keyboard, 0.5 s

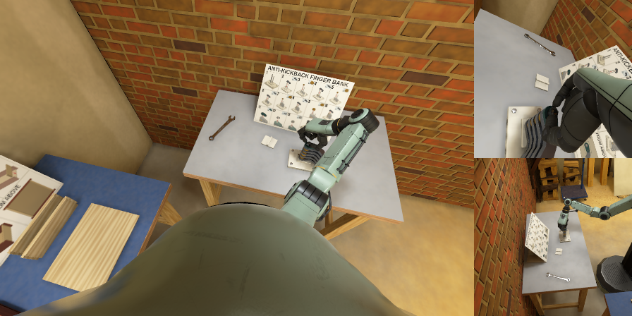R 318 730 532, 1 100 0, -67 0 74, 9, tips 22 37 129, 23 77 131, 8 52 89, -13 49 80. Base. Camera 1709, 0 85 53, 100 0 0

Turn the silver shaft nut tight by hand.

> a2 w1 q24 x1 thumb 0 0 -1
